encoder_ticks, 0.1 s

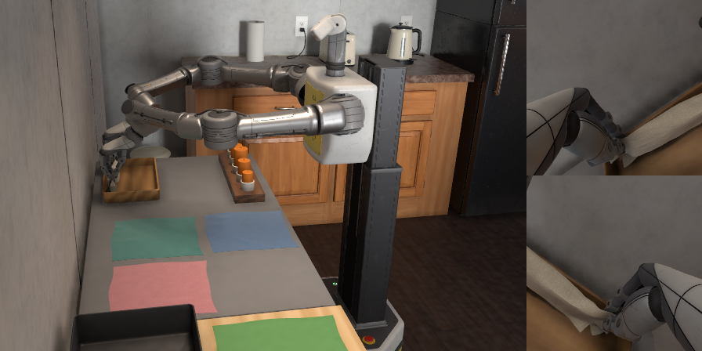R joints 78 54 -79 71 -116 46 -134, 805 -245 60, 11 0 -99, 99 0 11, 0, tips 17 40 135, 26 55 136, 9 55 135, -11 52 132. L joints 85 22 -70 56 -130 64 -122, 806 -40 83, 10 0 -100, -100 0 -10, 0, tips 17 -42 134, 26 -53 136, 4 -50 134, -11 -51 131. Torso joints 634. Base. Camera 728 1896 853, -21 -90 -38, -98 21 3
2934,2666,1144,2855,731,2569,525,0,17,40,135,26,55,136,9,55,135,-11,52,132,3012,2299,1254,2686,571,2776,661,0,17,-42,134,26,-53,136,4,-50,134,-11,-51,131,634,0,0,2048

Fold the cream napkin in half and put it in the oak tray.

2929,2676,1141,2880,714,2570,549,0,22,83,112,18,30,123,6,43,129,-11,51,132,3002,2299,1246,2697,558,2768,679,0,23,-82,113,19,-30,123,5,-40,129,-11,-53,131,634,0,0,2048
